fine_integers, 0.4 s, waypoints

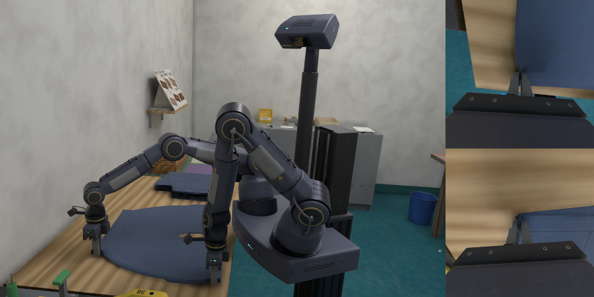R 665 -191 16, 0 0 -100, -40 -92 0, 7. L 313 84 14, 0 0 -100, -39 -92 0, 4. Base. Camera 634 986 716, -33 -90 -26, -94 34 4
66497,-19137,1630,30749,-6351,59,665,31263,8396,1449,30759,-6309,16,429,0,0,0

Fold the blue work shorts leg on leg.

66367,-19518,1338,30731,-6396,43,557,31105,8126,1309,30788,-6326,-38,598,25,1,0
